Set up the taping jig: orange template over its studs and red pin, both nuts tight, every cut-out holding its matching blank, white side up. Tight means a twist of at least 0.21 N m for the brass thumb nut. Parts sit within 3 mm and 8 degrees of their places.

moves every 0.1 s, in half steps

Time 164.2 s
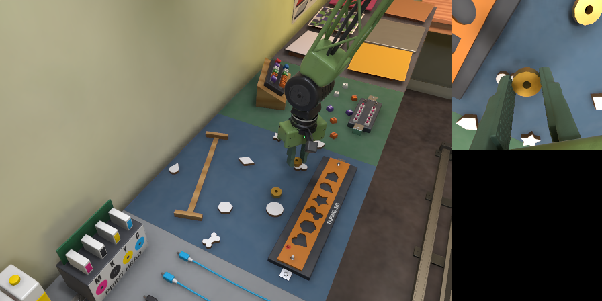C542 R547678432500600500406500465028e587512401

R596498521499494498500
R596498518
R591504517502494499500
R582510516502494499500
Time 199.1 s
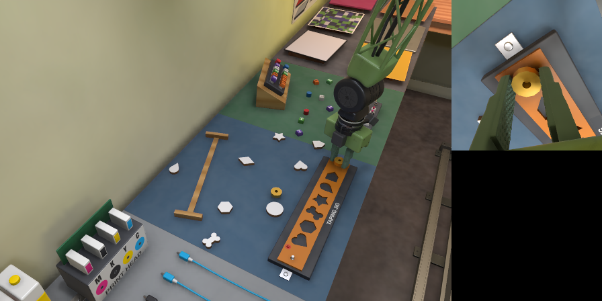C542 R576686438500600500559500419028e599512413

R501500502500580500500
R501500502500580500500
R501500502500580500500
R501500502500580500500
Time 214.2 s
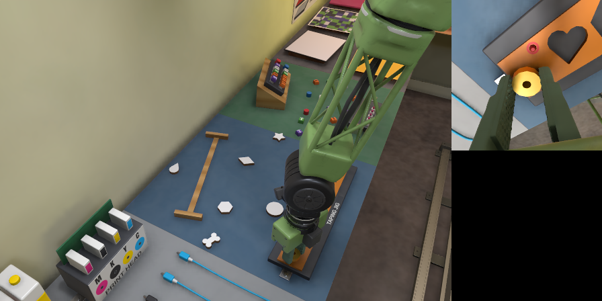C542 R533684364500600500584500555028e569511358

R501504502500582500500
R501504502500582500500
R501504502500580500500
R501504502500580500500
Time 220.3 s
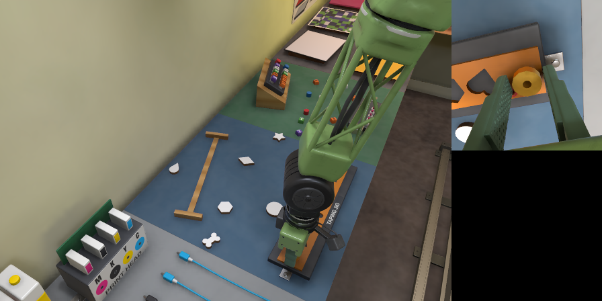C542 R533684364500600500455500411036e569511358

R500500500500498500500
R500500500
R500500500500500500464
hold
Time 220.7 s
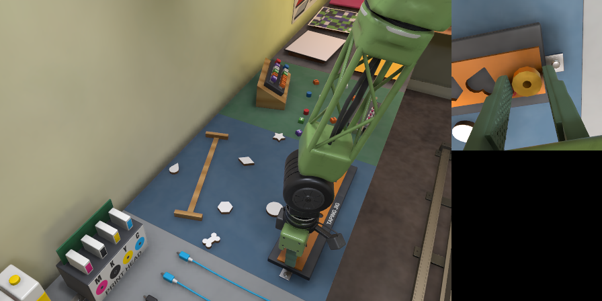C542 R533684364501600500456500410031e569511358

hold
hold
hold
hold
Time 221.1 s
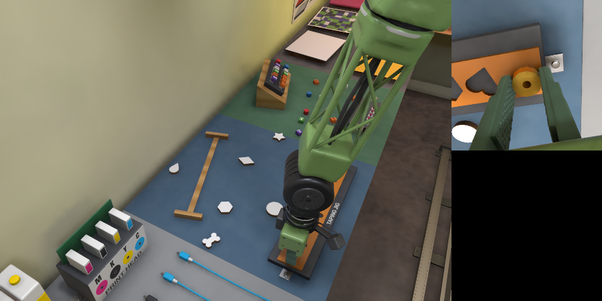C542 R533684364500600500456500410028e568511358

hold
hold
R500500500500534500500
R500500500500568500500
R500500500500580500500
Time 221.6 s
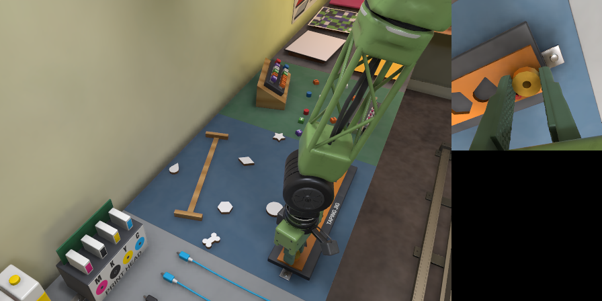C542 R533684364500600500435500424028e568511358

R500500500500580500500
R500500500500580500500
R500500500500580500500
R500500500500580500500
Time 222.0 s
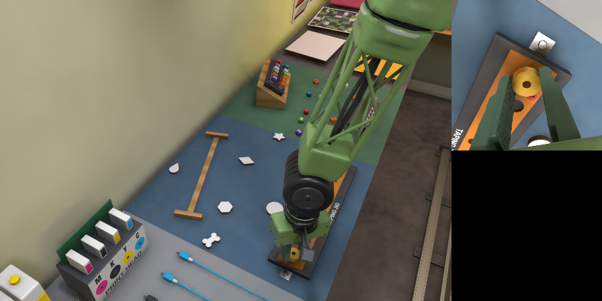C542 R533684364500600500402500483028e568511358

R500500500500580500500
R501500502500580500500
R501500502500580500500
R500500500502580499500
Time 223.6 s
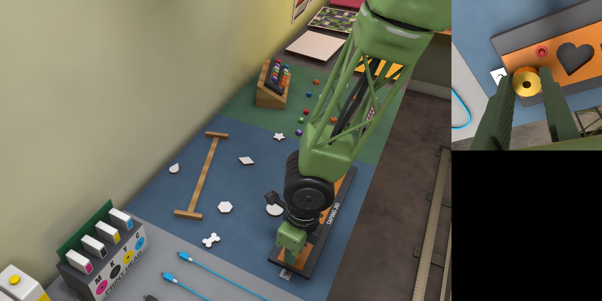C542 R533685364500600500564500577028e568511358

R500500500500580500500
R500500500500580500500
R500500500500580500500
R500500500500580500500
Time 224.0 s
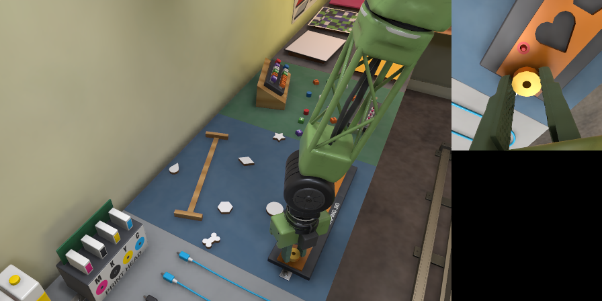C542 R533685364500600500596500527028e568511358

R500500500500580500500
R500500500500580500500
R500500500500580500500
R500500500500580500500
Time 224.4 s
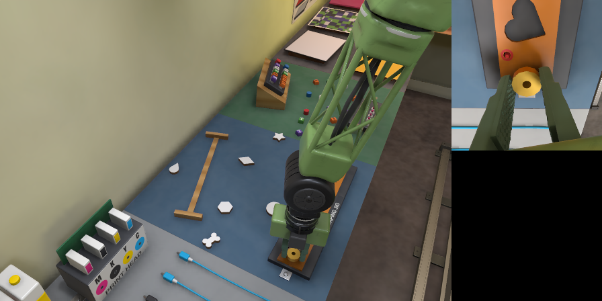C542 R533685364500600500594500467028e568511358

R500500500500580500500
R500500500500580500500
R500500500500580500500
R500500500500580500500
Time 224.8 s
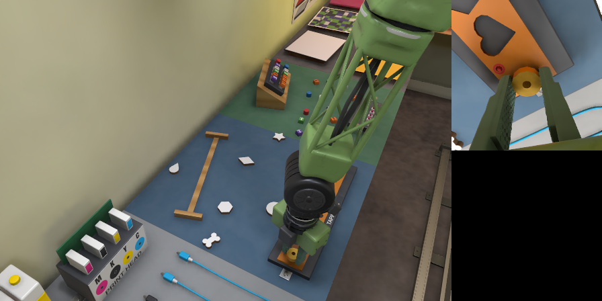C542 R533685364500600500558500419028e568511358

R500500500500580500500
R500500500500578500500
R500500500500568500500
R500500500500540500500
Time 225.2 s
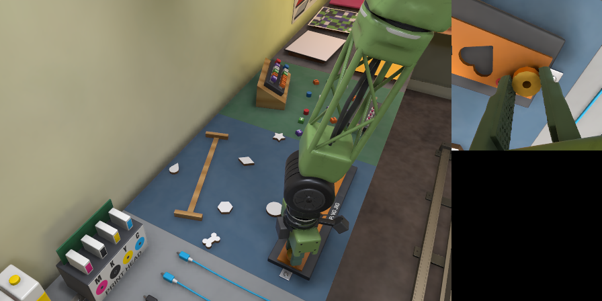C542 R533685364500600500509500400028e568511358

hold
hold
R500500500500500500510
R500500500500500500508
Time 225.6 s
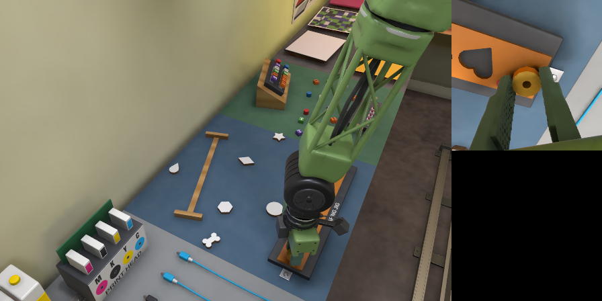C542 R533685364500600500507500400030e568511358

hold
hold
hold
R500500500500476500500
R500500500500442500500
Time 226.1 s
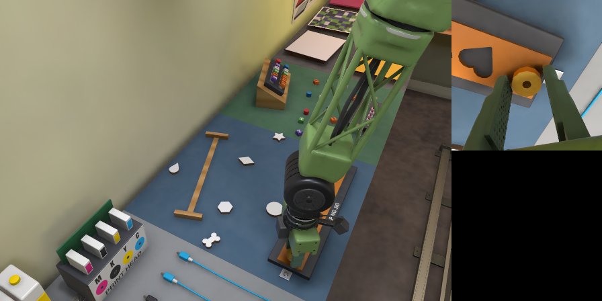C542 R533685364500600500514500401036e568511358

R500500500500424500500
R500500500500420500500
R500500500500420500500
R500500500500422500500
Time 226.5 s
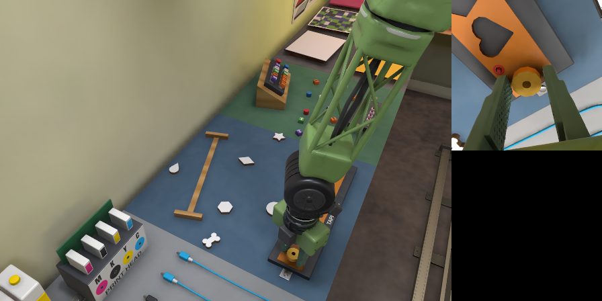C542 R533685364500600500567500426036e568511358

R500500500500422500500
R500500500500420500500
R500500500500420500500
R500500500500420500500
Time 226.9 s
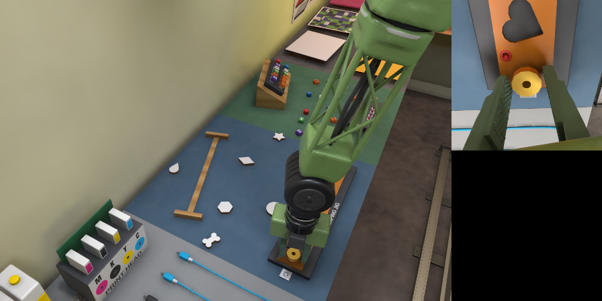C542 R533685364500600500595500470036e568511358

R500500500500420500500
R500500500500420500500
R500500500500420500500
R500500500500420500500
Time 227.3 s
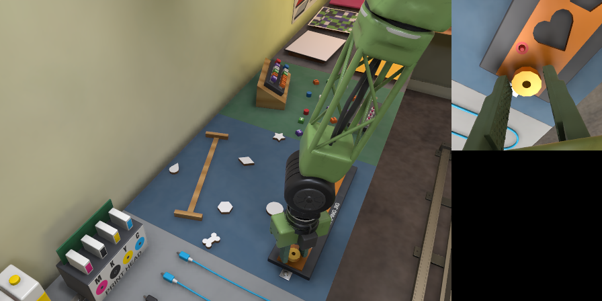C542 R533685364500600500595500530036e568511358

R500500500500420500500
R500500500500420500500
R500500500500420500500
R500500500500420500500
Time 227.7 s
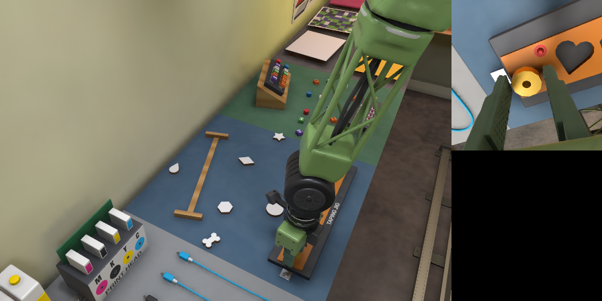C542 R533685364500600500555500584036e568511358

R500500500500420500500
R500500500502420499500
R500500500502420499500
R500500500500422500500
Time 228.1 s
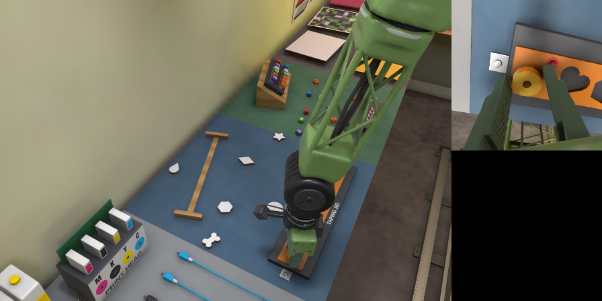C542 R533685364500600500497500600036e568511357

R501500502500422500500
R500500500500420500500
R500500500500420500500
R500500500500420500500
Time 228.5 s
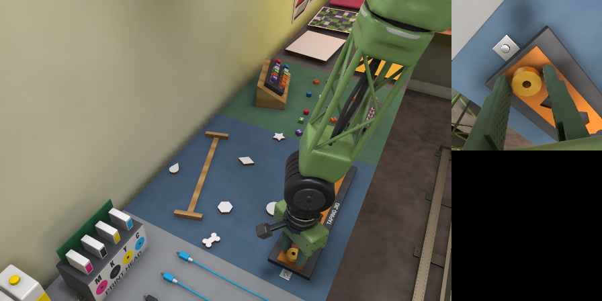C542 R533685364500600500441500580036e568511358

R500500500500420500500
R500500500500420500500
R500500500500420500500
R500500500500420500500
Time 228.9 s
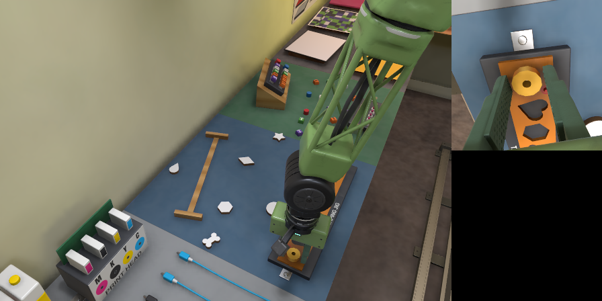C542 R533685364500600500405500532036e568511358

R500500500500420500500
R500500500500420500500
R500500500500420500500
R500500500500422500500
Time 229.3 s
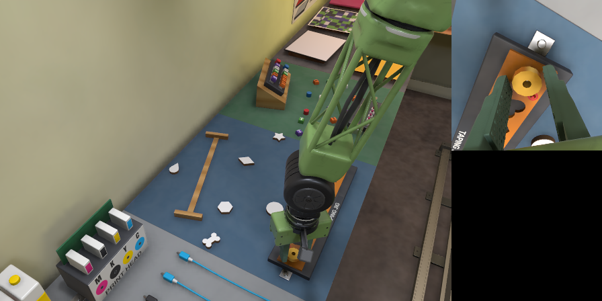C542 R533685364500600500404500472036e568511358

R500500500500422500500
R500500500500420500500
R500500500500420500500
R500500500500424500500
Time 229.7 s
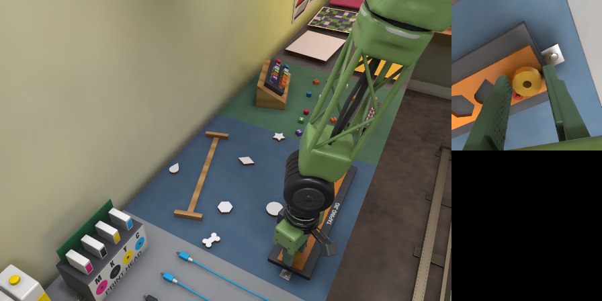C542 R533685364500600500437500422036e568511358

R500500500500450500500
hold
hold
R500500500500500500500
hold
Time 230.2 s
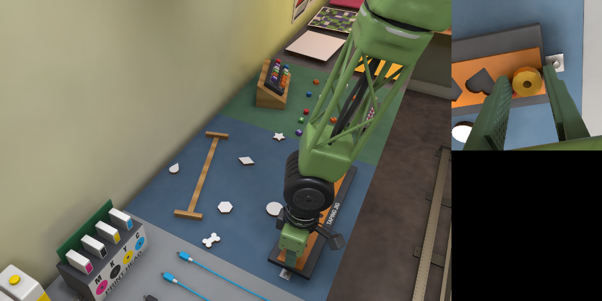C542 R533685364500600500456500410036e568511358

R500500500500500500464
hold
hold
hold
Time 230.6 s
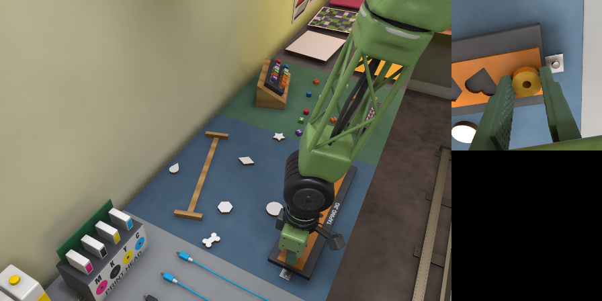C542 R533685364500600500456500410028e568511358

hold
hold
hold
hold
R500500500500534500500
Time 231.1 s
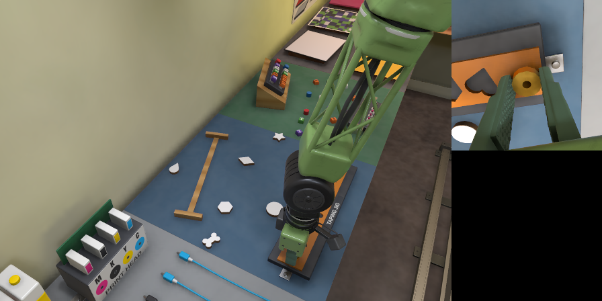C542 R533685364500600500453500412028e568511358

R500500500500568500500
R500500500500580500500
R500500500500580500500
R500500500500580500500
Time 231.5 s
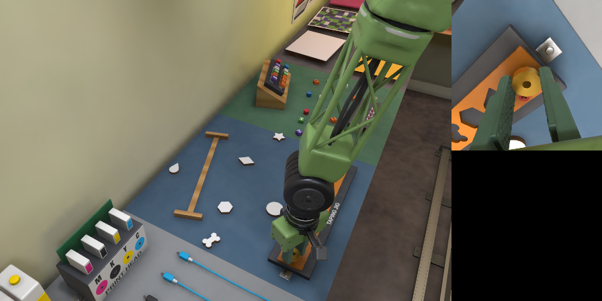C542 R533685364500600500411500454028e568511358

R500500500500580500500
R500500500500580500500
R500500500500580500500
R500500500500580500500
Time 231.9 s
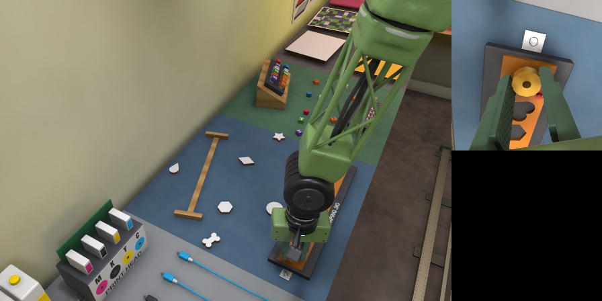C542 R533685364500600500401500513028e568511358

R500500500500580500500
R500500500500580500500
R500500500500580500500
R500500500500580500500
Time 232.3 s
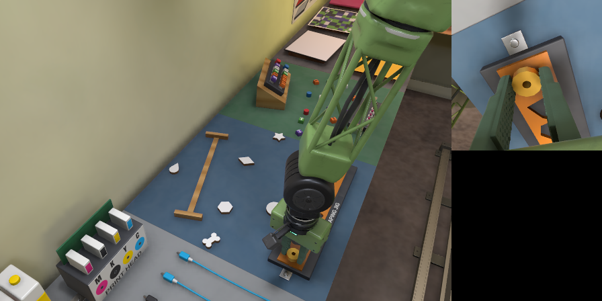C542 R533685364500600500421500561028e568511358

R500500500500580500500
R500500500500580500500
R500500500500580500500
R500500500500580500500
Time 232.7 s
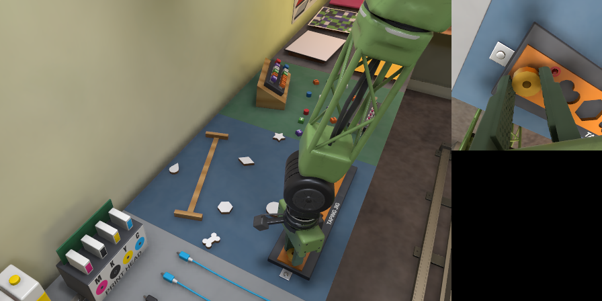C542 R533685364500600500478500598028e568511358

R500500500500580500500
R500500500500580500500
R500500500500580500500
R500500500500580500500
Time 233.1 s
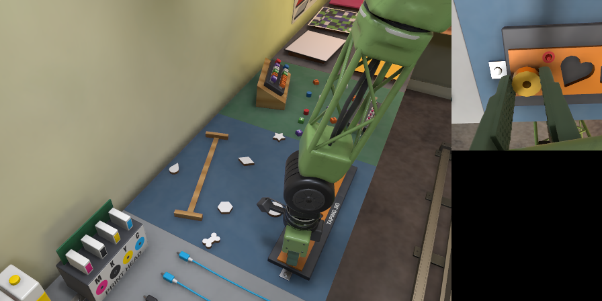C542 R533685364500600500538500593028e568511358

R500500500500580500500
R500500500500580500500
R500500500500580500500
R500500500500580500500
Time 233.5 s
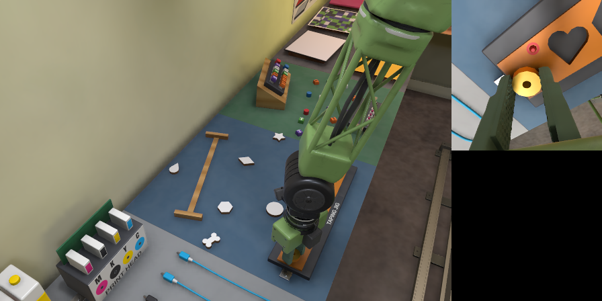C542 R533685364500600500580500561028e568511358

R500500500500580500500
R500500500500580500500
R500500500500580500500
R500500500500580500500
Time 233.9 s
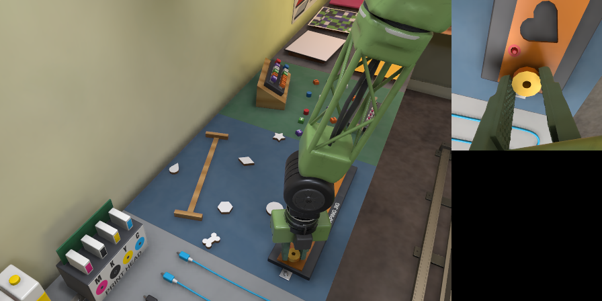C542 R533685364500600500600500496028e568512358

R500500500500580500500
R500500500500580500500
R500500500500580500500
R500500500500580500500
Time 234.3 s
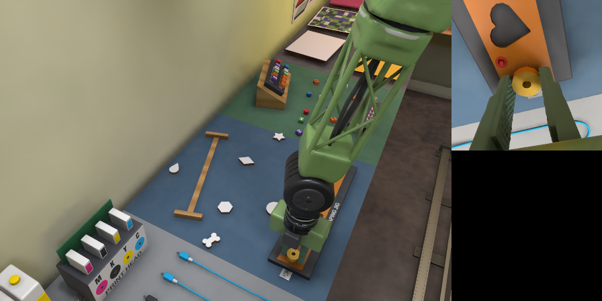C542 R533685364500600500580500440028e568512358

R500500500500580500500
R500500500500580500500
R500500500500578500500
R500500500500578500500
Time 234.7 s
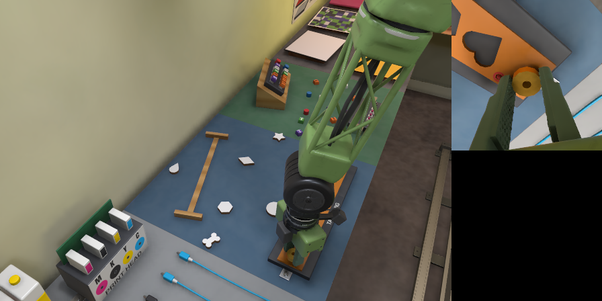C542 R533685364500600500532500405028e568512358

R500500500500570500500
R500500500500540500500
R500500500500512500500
hold
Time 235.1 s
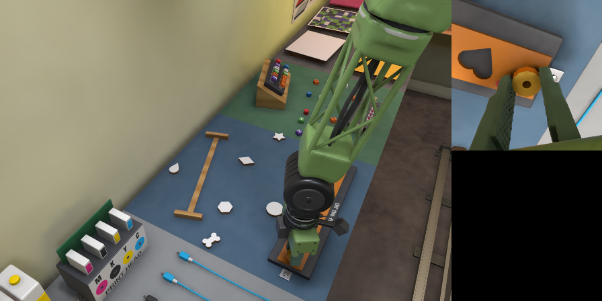C542 R533685364500600500507500400028e568512358

hold
R500500500500500500510
R500500500500500500508
hold
hold
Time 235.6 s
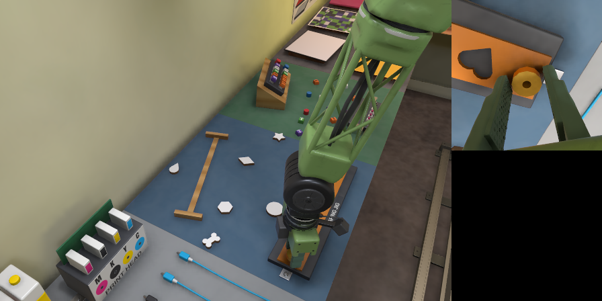C542 R533685364500600500507500400036e568512358

R500500500500490500500
R500500500500460500500
R500500500500432500500
R500500500500422500500
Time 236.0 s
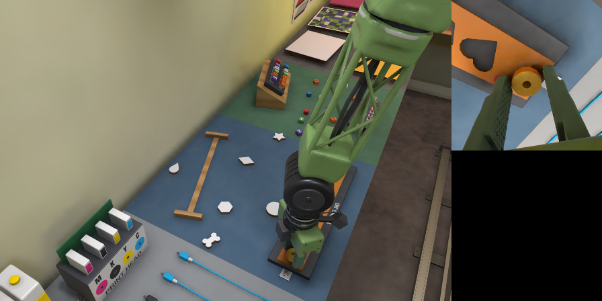C542 R533685364500600500534500406036e568512358

R500500500500420500500
R500500500500420500500
R500500500500420500500
R500500500500420500500
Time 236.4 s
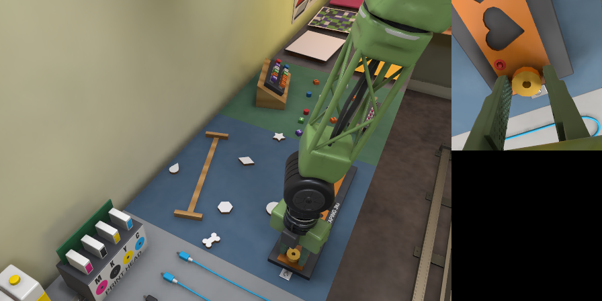C542 R533685364500600500582500443036e568512358

R500500500500420500500
R500500500500420500500
R500500500500420500500
R500500500500420500500
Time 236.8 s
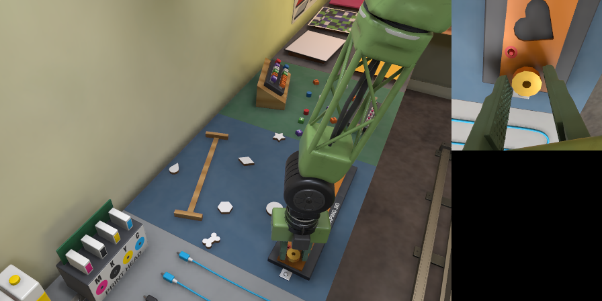C542 R533685364500600500600500500036e568512358

R500500500500422500500
R500500500500422500500
R500500500500420500500
R500500500500420500500
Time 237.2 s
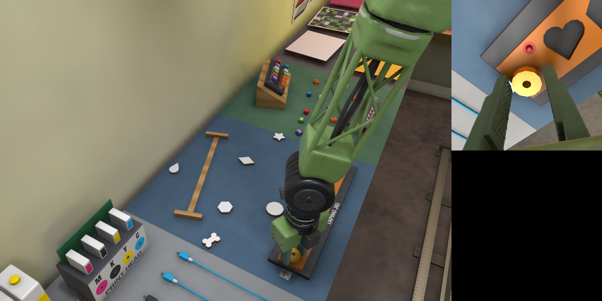C542 R533685364500600500582500557036e568512358

R500500500500420500500
R500500500500420500500
R500500500500420500500
R500500500500420500500
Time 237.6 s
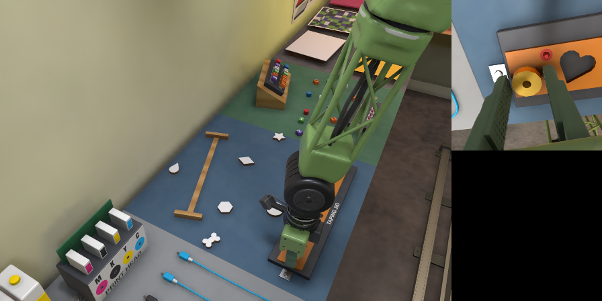C542 R533685364500600500535500594036e568512358

R500500500500420500500
R500500500500420500500
R500500500500420500500
R500500500500420500500
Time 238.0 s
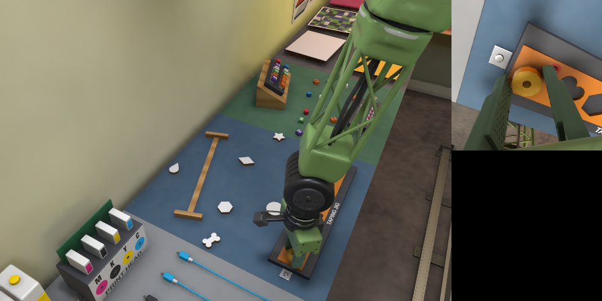C542 R533685364500600500475500597036e568512358

R500500500500420500500
R500500500500420500500
R500500500500420500500
R500500500500420500500
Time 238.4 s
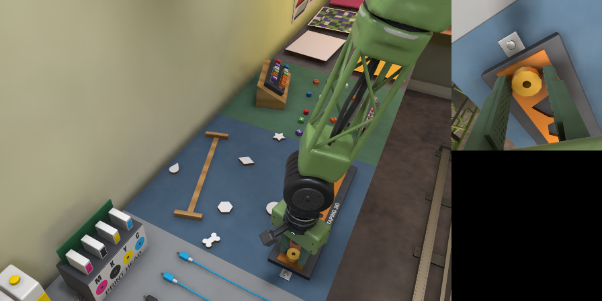C542 R533685364500600500424500565036e568512358

R500500500500422500500
R500500500500422500500
R500500500500420500500
R500500500500420500500
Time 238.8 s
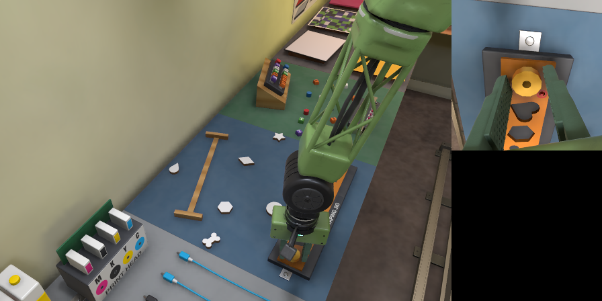C542 R533685364500600500400500510036e568512358

R500500500500420500500
R500500500501420502500
R500500500501420502500
R500500500500420500500
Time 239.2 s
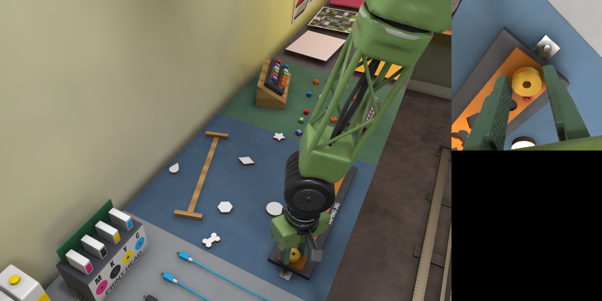C542 R533685364500600500413500451036e568511358

R501500502500420500500
R501500502500420500500
R500500500500436500500
R499500498500468500500
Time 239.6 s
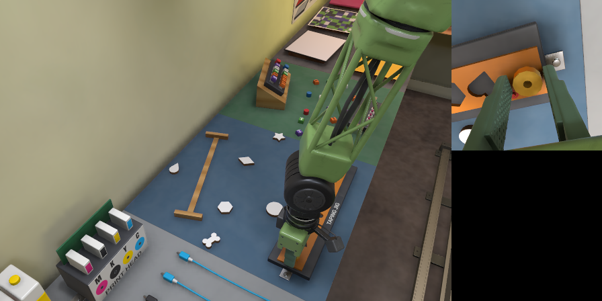C542 R533685364500600500453500412036e568512358

R500500500
hold
hold
R500500500500500500464
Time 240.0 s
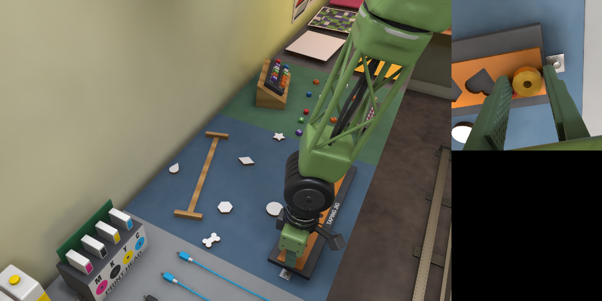C542 R533685364500600500456500410036e568512358

hold
hold
hold
hold
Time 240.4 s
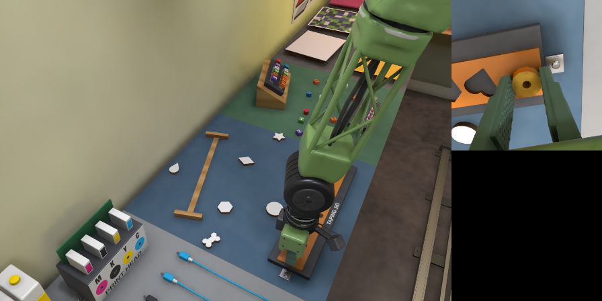C542 R533685364500600500456500410028e568512358

hold
hold
hold
R500500500500534500500
R500500500500568500500
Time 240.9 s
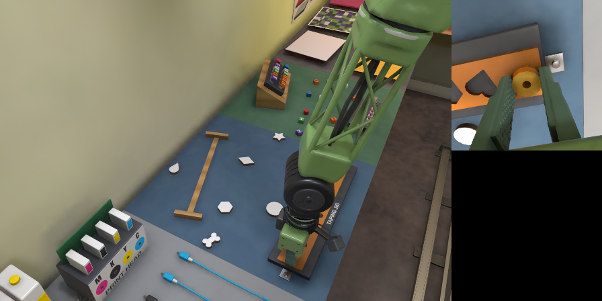C542 R533685364500600500447500415028e568512358

R500500500500580500500
R500500500500580500500
R500500500500580500500
R500500500500580500500
